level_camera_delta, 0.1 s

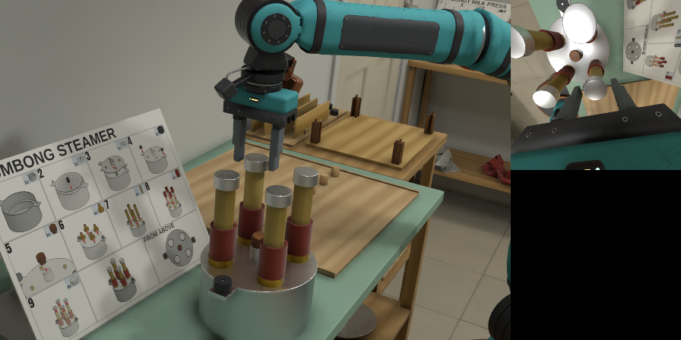R 33 435 1084, 0 100 0, -88 0 48, 54. Camera 1514, 3 39 92, 100 -7 0

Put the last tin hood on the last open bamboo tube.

R501495500500500500500
